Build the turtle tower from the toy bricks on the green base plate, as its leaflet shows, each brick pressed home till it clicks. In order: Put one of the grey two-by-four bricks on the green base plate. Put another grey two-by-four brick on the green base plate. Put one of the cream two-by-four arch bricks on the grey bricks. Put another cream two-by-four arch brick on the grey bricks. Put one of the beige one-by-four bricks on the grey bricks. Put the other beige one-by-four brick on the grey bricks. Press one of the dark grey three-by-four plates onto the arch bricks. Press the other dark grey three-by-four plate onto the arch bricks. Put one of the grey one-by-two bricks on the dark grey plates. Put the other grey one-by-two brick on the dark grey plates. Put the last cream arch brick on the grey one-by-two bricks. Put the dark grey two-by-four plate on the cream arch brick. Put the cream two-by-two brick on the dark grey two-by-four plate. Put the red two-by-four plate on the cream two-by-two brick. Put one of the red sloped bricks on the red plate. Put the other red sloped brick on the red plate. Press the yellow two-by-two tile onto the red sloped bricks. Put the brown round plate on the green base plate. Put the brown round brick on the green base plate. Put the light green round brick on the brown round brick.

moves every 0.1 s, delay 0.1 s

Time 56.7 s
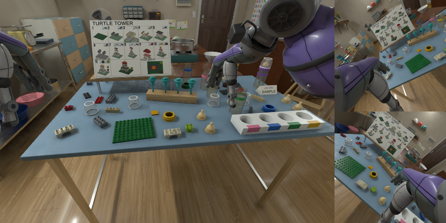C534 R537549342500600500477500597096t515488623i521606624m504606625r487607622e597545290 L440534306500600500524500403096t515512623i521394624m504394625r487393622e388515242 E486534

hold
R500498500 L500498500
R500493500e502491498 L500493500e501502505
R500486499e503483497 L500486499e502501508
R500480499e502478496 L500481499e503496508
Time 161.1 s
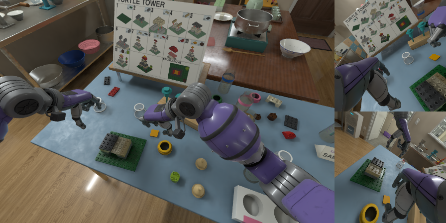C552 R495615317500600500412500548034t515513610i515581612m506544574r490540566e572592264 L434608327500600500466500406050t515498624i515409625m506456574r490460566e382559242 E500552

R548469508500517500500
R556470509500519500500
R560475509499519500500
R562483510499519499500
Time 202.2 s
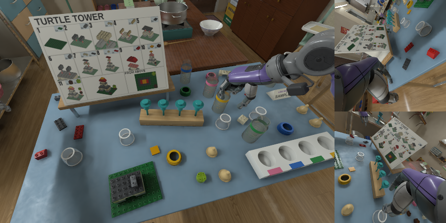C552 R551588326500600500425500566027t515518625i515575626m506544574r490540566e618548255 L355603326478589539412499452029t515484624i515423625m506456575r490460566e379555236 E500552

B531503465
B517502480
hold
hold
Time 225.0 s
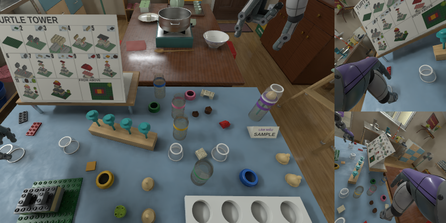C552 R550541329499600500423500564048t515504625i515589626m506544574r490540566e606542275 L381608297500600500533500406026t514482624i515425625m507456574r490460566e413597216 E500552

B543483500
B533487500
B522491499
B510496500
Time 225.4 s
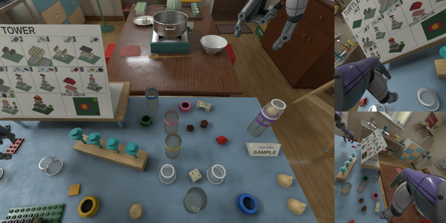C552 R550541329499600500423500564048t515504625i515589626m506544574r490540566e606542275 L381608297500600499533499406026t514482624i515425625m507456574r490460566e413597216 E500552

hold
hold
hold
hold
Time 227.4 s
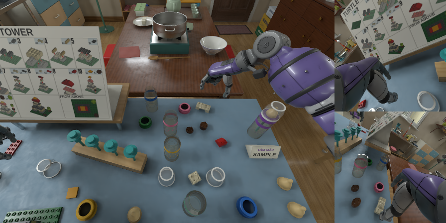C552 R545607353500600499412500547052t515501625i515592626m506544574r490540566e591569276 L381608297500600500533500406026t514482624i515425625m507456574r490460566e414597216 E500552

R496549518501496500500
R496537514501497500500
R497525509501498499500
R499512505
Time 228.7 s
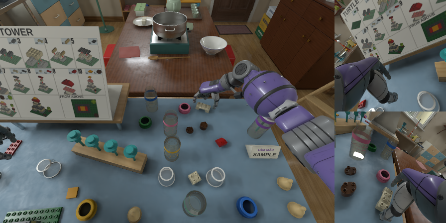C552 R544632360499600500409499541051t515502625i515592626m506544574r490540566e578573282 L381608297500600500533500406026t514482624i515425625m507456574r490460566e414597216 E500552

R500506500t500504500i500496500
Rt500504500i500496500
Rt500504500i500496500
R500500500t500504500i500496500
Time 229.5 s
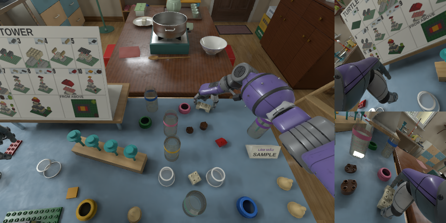C552 R544632360500600500409500541041t515508625i515585626m506544574r490540566e578573282 L381608297500600500533500406026t514482624i515425625m507456574r490460566e414597216 E500552

R500484500t501519498i501482498e509494500
R500484500m500500497r500500497
R500489500t501520498i502480498m500500497r500500497
Rm500500497
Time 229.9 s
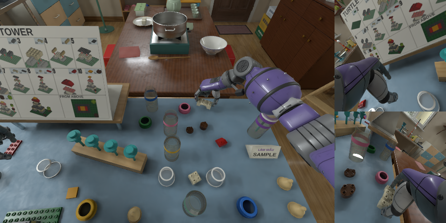C552 R544626360500600500409500541038t515510624i515583626m506544570r490540562e581571281 L381608297500600500533500406026t514482624i515425625m507456574r490460566e413597216 E500552

Rm500500497r500500497
Rm500500497r500501497
R499498499
R495488493500498500500m500500497r500501497
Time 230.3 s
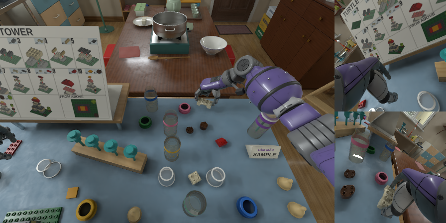C552 R543626360500600500409499541039t515510625i516583626m506544566r490541558e581571281 L381608297500600500533500406026t514482624i515425625m507456574r490460566e413597216 E500552

R489475486500496500500
R482461478499494500500
R477452473499493500500m500501498r500501499
R473453467499492500500
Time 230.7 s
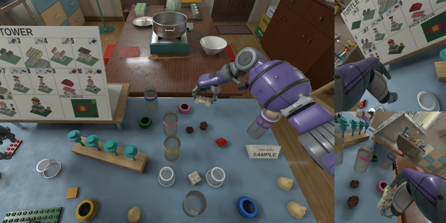C552 R537611352500600500406500534039t515510625i516583626m506544564r490542556e587570279 L381608297500600500533500406026t514482624i515425625m507456574r490460566e413597216 E500552

R469457462499491500500
R464467457499491501500
R461477453499491501500
R459488450499491500500
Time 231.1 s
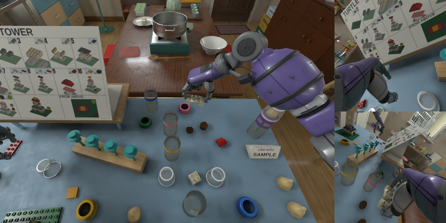C552 R522597335500600500402500522039t515510625i516583626m506545563r490543556e590570277 L381608297500600500533500406026t514482624i515425625m507456574r490460566e413597216 E500552

R458495449499491500500e495507498
R458499449498491501500t503520498i501481498r500501500
R458500450498491501500
R458501450499492500500
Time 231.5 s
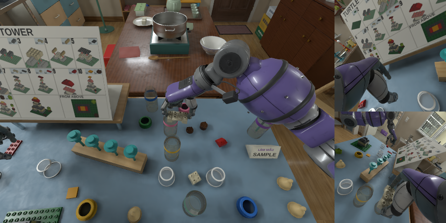C552 R502596311500600499400500508039t516510625i516583626m506545563r490543556e586574276 L381608297500600500533500406026t514482624i515425625m507456574r490460566e413597216 E500552

R460500451499492500500
R466500458499493500500
R475500470500495501500
R486500483500497501500
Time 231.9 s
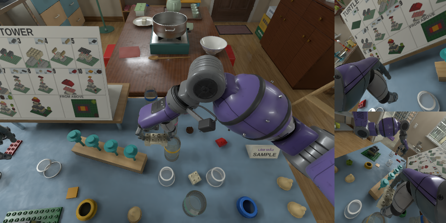C552 R489596295500600499400500499039t516510625i516583626m506545563r490543556e578578278 L381608297500600500533500406026t514482624i515425625m507456574r490460566e414597216 E500552

hold
hold
R500500501
hold
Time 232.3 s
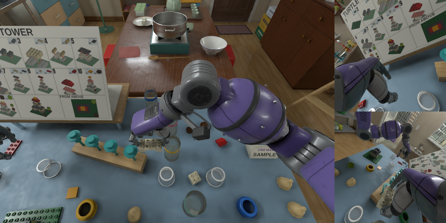C552 R489596295500600499400500499039t516510625i516583626m506545563r490543556e577578278 L381608297500600500533500406026t514482624i515425625m507456574r490460566e413597216 E500552

B499502500
B497505500
B495509500
Rt500520497 B493513500
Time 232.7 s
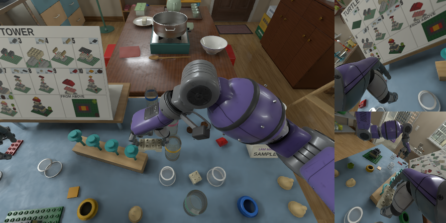C552 R489596295500600499400500499039t516510625i516583626m506545563r490543556e577578278 L381608297500600500533500406026t514482624i515425625m507456574r490460566e413597216 E500552

B491517500
B490520499
B489524499
B487527499
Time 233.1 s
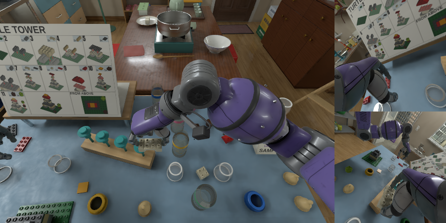C552 R489596295500600499400500499039t516510624i516583626m506545563r490543556e577578278 L381608297500600500533500406026t514482624i515425625m507456574r490460566e413597216 E500552

B485529500
B483532500
B482534500
B482535499
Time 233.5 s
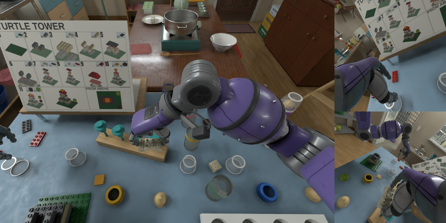C552 R489596295500600499400500499039t516510624i516583626m506545563r490543556e579578279 L381608297500600500533500406026t514482624i515425625m507456574r490460566e415597217 E500552

B481538499
B480540499
B480540499
B480540499
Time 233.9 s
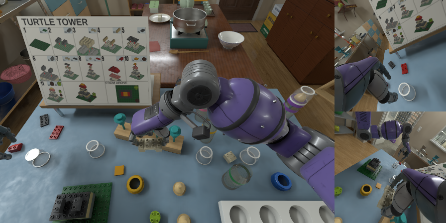C552 R489596295500600499400500499039t516510624i516583626m506545563r490543556e577578278 L381608297500600500533500406026t514482624i515425625m507456574r490460566e414597216 E500552

B480540499
B480539500
B480539500
B480539499
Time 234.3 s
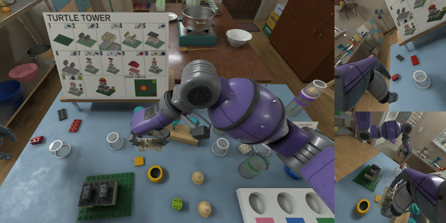C552 R489596295500600499400500499039t516510624i516583626m506545563r490543556e577578278 L381608297500600500533500406026t514482624i515425625m507456574r490460566e413597216 E500552

B481537499
B482535499
B484532500
B485530499
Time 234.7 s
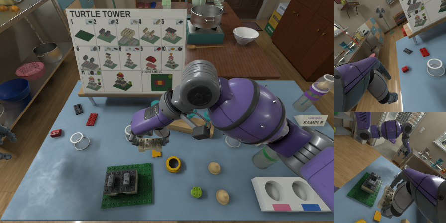C552 R489596295500600499400500499039t516510624i516583626m506545563r490543556e577578278 L381608297500600500533500406026t514482624i515425625m507456574r490460566e414597216 E500552

B486527499
B488524500
B489522500
B491518500
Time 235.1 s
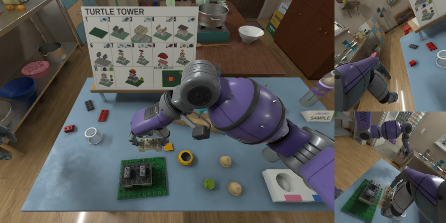C552 R489596295500600499400500499039t516510624i516583626m506545563r490543556e577578278 L381608297500600500533500406026t514482624i515425625m507456574r490460566e414597216 E500552

B493514499
B495511500
B497507500
hold
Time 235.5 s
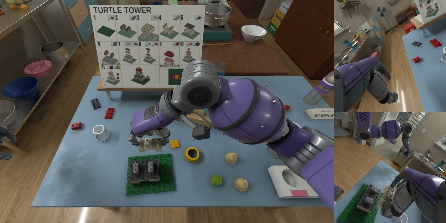C552 R489596295500600499400500499039t516510624i516583626m506545563r490543556e577578278 L381608297500600500533500406026t514482624i515425625m507456574r490460566e414597216 E500552

hold
hold
R493510492500498500500
R486520484500497500500
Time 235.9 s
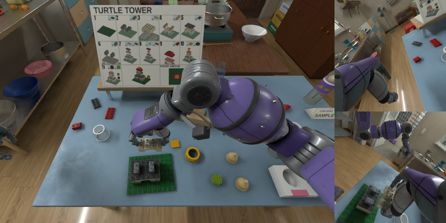C552 R488597294500600499400500498039t516510624i516583626m506545563r490543556e576579278 L381608297500600500533500406026t514482624i515425625m507456574r490460566e413597216 E500552

R483526481500496500500
R485527484500496500500
R491524490
R496518496500499500500
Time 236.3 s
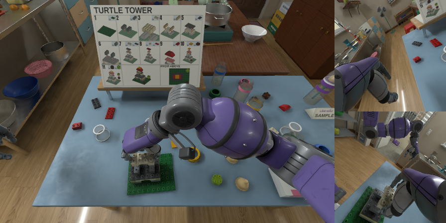C552 R482609287500600498400500493039t516510624i516583626m506545563r490543556e573585274 L381608297500600500533500406026t514482624i515425625m507456574r490460566e414597216 E500552

R500509500
hold
hold
hold
R500505499501499501500
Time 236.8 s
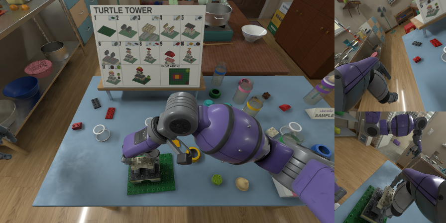C552 R482610287500600498400500493039t516510624i516583626m506545563r490543556e573585273 L381608297500600500533500406026t514482624i515425625m507456574r490460566e414597216 E500552

R501510498501498501500
R501511499
R500509500
R500508500
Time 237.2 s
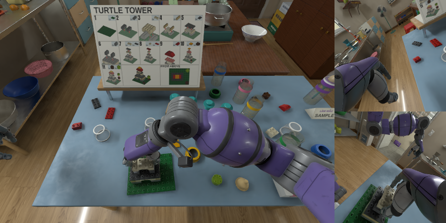C552 R482614287499600499400499491039t516510624i516583626m506545563r490544556e574586271 L381608297500600500533500406026t514482624i515425625m507456574r490460566e414597216 E500552

R500506499
R500504500
R500501500
hold
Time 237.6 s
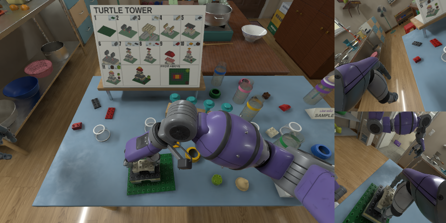C552 R482616287499600499400499491039t515510624i516583626m506545563r490544556e574587271 L381608297500600500533500406026t514482624i515425625m507456574r490460566e413597216 E500552

Rt502519498
R500501500
R501504500
R501506500
R501509500
R502511500
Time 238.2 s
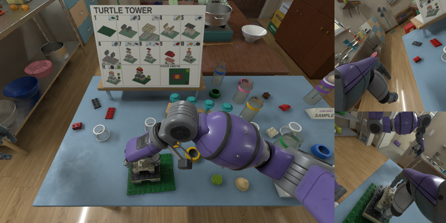C552 R482616287499600499400499491039t516510624i516583626m506545563r490544556e574587270 L381608297500600500533500406026t514482624i515425625m507456574r490460566e414597216 E500552

hold
hold
R501504500
R500501500
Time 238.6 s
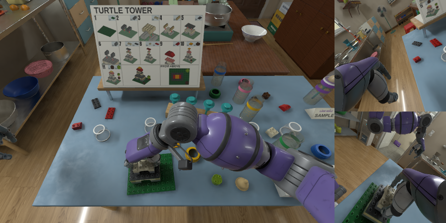C552 R482617287499600499400499491039t516510624i516583626m506545563r490544556e575587270 L381608297500600500533500406026t514482624i515425625m507456574r490460566e414597216 E500552

R500500500
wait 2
Lt500501500i500498500
Lt500507501i500491501
Lt500518502i500480501
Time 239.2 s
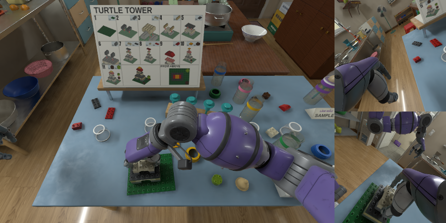C552 R482617287499600499400499491039t516510624i516583626m506545563r490543556e574587270 L381608297500600500533500406027t514482624i515424625m507456574r490460566e414597216 E500552

Lt501524500i501477500
Lt501523497i501479497
Lt501515497
Lt500508498
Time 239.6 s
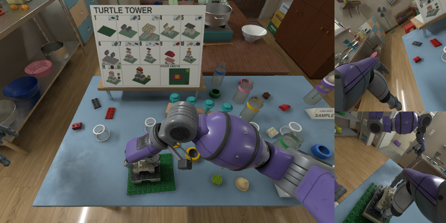C552 R482617287499600499400499491039t516510624i516583626m506545563r490544556e574587270 L381608297500600500533500406065t515507624i515398625m507456574r490460566e414597216 E500552

hold
hold
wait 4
Rt502517499i501483498 L504502509500499500500t500493502i500506502
R500500500t501507500i500493500 L509504520t500488502i500513502
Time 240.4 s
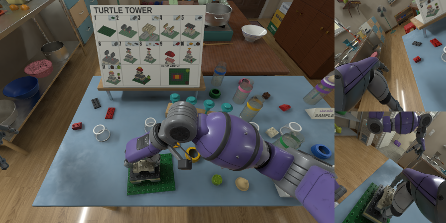C552 R482617287499600499400499491039t516510624i516583626m506545563r490544556e574587270 L381608297500600500533500406072t515512623i515395624m507456574r490460566e414598217 E500552

Rt500499500i500501500 L515507533500498500500t500485501i500517498
R500498500i500501500 L520509543500497500500t500488498i500513496
R501489501t500498500i500502500 L523511550500496500500t500491493i500509491
R505480502500502500500t500498500i500502500 L525511553501496500500t500493491i500504492
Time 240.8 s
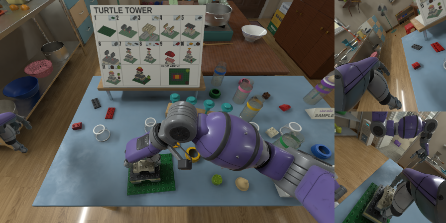C552 R482616287500600499400500491042t516508624i515585626m506545563r490544556e574587271 L388611312500600499537499407046t515496624i515413622m507456574r490460566e415599230 E500552

R523481508500508500500t500495500i500504500m500500501 L525511554501496500500t500497494i500503493
R543489515500514500500t500494500i500505500m500499505r500498504 L525511553501496500500t500497494
R556494520500518500500m500498507r500499505 L526511554501496501500t500496498i500503499m500500499
R558497521500519500500m500498508r500499505 L525512553501496501500t499498497i499500500m499500500
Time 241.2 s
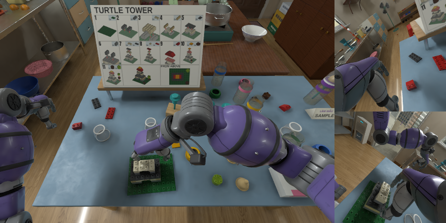C552 R494610291499600500400499505049t516503624i515590626m506544566r490542558e588582266 L398616334500600499542499409038t515490615i516417614m507456574r490460566e421598248 E500552

R560498522500520500500i500501500m500500506r500499505 L525515554501496500500t500500499
R558499521500519500500m500501504r500499505 L524517551501496500500t500501499
R559499521500520499500r500498504 L522519547501496500500i500499500
R560499521500520499500m500500502 L519520542501497500500m501500500
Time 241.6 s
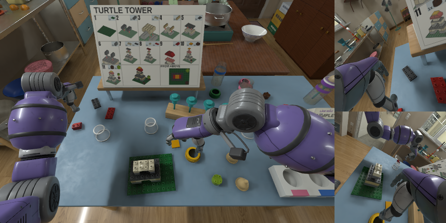C552 R520609300499600500406499533051t516502624i515591626m506544573r490541564e607573253 L408622357500600499548499412037t515489613i515418614m506456574r490460566e430593265 E500552

R558499521500519500500 L514517529501498500500
R556499521500518500500 L509514519
R547499517500515499500 L505508509501499500500
R534499512500511499500
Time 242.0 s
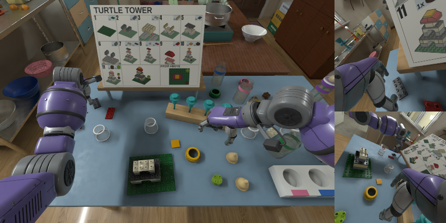C552 R544608309499600500418499558050t516502624i515591626m506543574r490540566e617562243 L414629368500600500550500413037t515489613i515417614m507456574r490460566e434589273 E500552

R519499507501507499500 L500501500
R507500502
R501500500500500500500
hold
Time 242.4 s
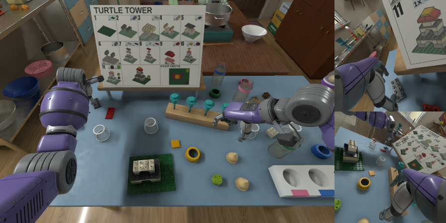C552 R551608311500600501423500564050t516502624i515591626m506543574r490540566e619559241 L414629368500600500550500414037t515489613i515417614m507456574r490460566e434589272 E500552

hold
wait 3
R499501500
hold
hold
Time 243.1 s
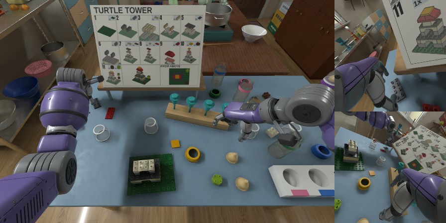C552 R550608311500600500423500564050t516502624i515591626m506543574r490540566e619559241 L414629368500600500550500414037t515489613i515417614m507456574r490460566e434589272 E500552

hold
L500509500
L500518500
L500520500
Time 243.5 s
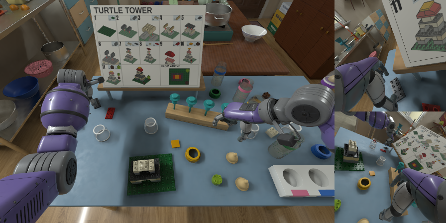C552 R550608311500600500423500564050t516502624i515591626m506543574r490540566e619559241 L414633368500600500550500414037t515489613i515417614m507456574r490460566e434589272 E500552

L500517500
L500512500
L500508500t500497496i500503496
L500504500t501495493i501505493
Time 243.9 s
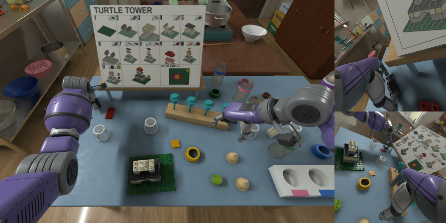C552 R550608311500600500423500564050t516502624i515591626m506543574r490540566e619559241 L414638368500600500550500414036t515489613i515418613m507456574r490460566e435589272 E500552

L500502500t500497496
Lt500496501i501506501m500500499r500500499
L500501500t499496503i501509503m500500497r500500498
Lt499492498i501511498r500500497
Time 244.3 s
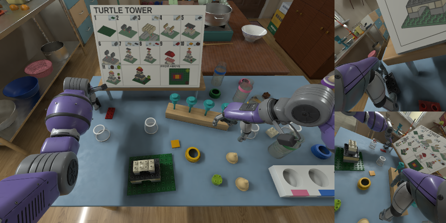C552 R550608311500600500423500564050t516502624i515591626m506543574r490540566e619559241 L414639368500600500550500414035t516488611i515418612m507456573r490460565e435589272 E500552

Lt500490496m500500497r500500497
L500499499i502511495m500500497r500500497
L500496500
L500492500t500491498m500500497r500499498
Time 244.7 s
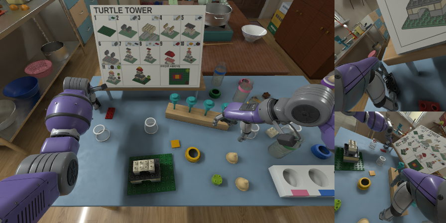C552 R550608311500600500423500564050t516502624i515591626m506543574r490540566e619559241 L414638368500600500550500414031t516485609i516421609m507456569r490460561e435589272 E500552

L500489500i501509498r500499498
L500485500t501491497i501508497m500500498
L500481500t501492496i501507497m500500498r500499498
L500486500t501501500i500503501m500500507r500501506
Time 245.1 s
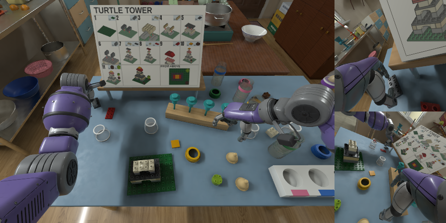C552 R550608311500600500423500564050t516502624i515591626m506543574r490540566e619559241 L414632368500600500550500414012t516472605i518434605m507456567r490459559e434589272 E500552

Lt501502501i500502502
Lt501501502i500502503
Lt501497501i501504501
Lt500496500i500505500r500500501
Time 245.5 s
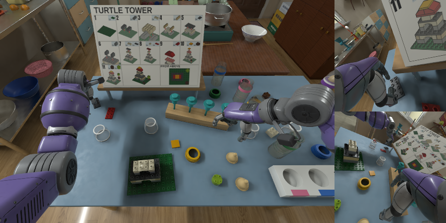C552 R550608311500600500423500564050t516502624i515591626m506543574r490540566e619559241 L414631368500600500550500414011t517473607i518437608m507456574r490460566e434589272 E500552

Lt500495500i500505500
Li500505500
Lt500497500i501505500
Lt500497500i501505500
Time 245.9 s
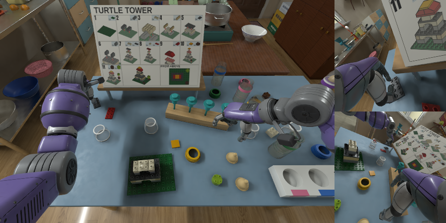C552 R550608311500600500423500564050t516502624i515591626m506543574r490540566e619559241 L414631368500600500550500414004t517468607i518443608m507456574r490460566e434589272 E500552

Lt500497500i501505500
Lt500496500i500505500
Lt500496500
Lt500498500i499497500
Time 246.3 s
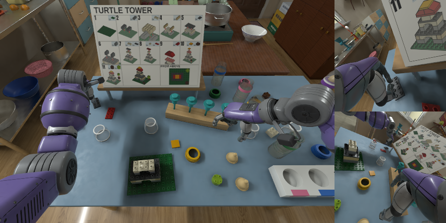C552 R550608311500600500423500564050t516502624i515591626m506543574r490540566e619559241 L414631368500600500550500414000t517464607i519448608m507456574r490460566e434589272 E500552

Lt500505500i499489499
L500501501t500511500i498485499
L500502501500501500500t499517500i498484500
L500503501500503500500t498518503i498481502
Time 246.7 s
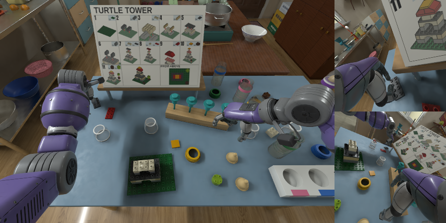C552 R550608311500600500423500564050t516502624i515591626m506543574r490540566e619559241 L414631368500600500549500413017t517476607i517432608m507456574r490460566e434589272 E500552

L499503500t497515506i498484506
L499502500i498489506
L500502500t499505503i499495504
L500502500
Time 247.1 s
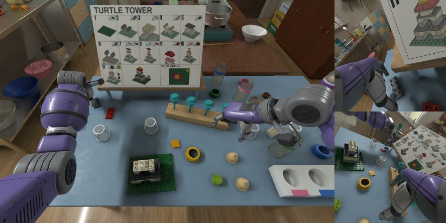C552 R550608311500600500423500564050t516502624i515591626m506543574r490540566e619559241 L414632368500600500548500412036t515488613i515418614m507456574r490460566e434589272 E500552

L500503500
hold
L500502501
L500502501
